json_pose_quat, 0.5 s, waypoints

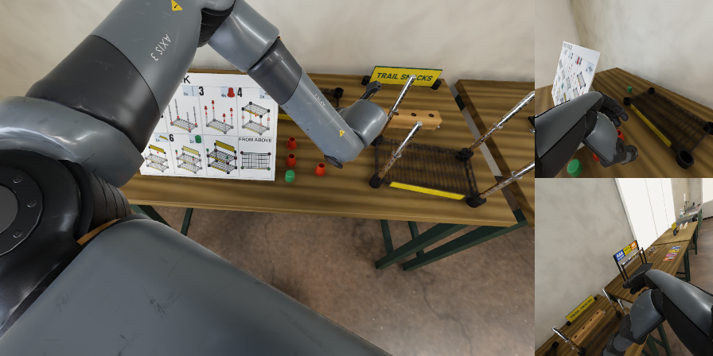R 466 -345 411, 59 61 -53, 72 -70 0, 96, tips 17 -13 122, 29 106 123, 6 107 125, -18 107 121. L 618 140 149, 57 3 -82, 5 -100 0, 46, tips 17 -16 123, 26 -78 125, 6 -78 124, -13 -40 66. Base. Camera 111 32 642, 47 25 -85, 47 -88 0
{"right": {"position": [0.466, -0.345, 0.411], "rotation": [0.188, -0.806, -0.342, -0.446], "gripper": 0.096, "thumb": [0.017, -0.013, 0.122], "index": [0.029, 0.106, 0.123], "middle": [0.006, 0.107, 0.125], "ring": [-0.018, 0.107, 0.121]}, "left": {"position": [0.618, 0.140, 0.149], "rotation": [0.008, -0.954, -0.025, -0.299], "gripper": 0.046, "thumb": [0.017, -0.016, 0.123], "index": [0.026, -0.078, 0.125], "middle": [0.006, -0.078, 0.124], "ring": [-0.013, -0.040, 0.066]}, "base": [0.000, 0.000, 0.000]}

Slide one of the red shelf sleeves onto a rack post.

{"right": {"position": [0.466, -0.344, 0.411]}, "left": {"position": [0.643, 0.099, 0.080], "rotation": [-0.119, -0.864, 0.262, -0.414], "index": [0.027, -0.078, 0.125], "middle": [0.006, -0.079, 0.124], "ring": [-0.013, -0.041, 0.066]}}
